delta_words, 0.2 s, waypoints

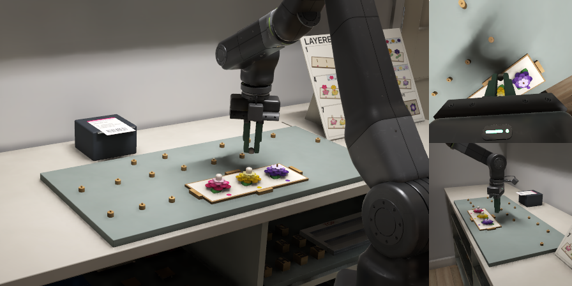R 113 523 1440, 0 100 0, 100 0 0, 13. Base. Camera 597, 2 34 94, 100 -5 0

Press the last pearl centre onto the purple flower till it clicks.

R right 36 near 20 tipaway 0 close 13 B500500500
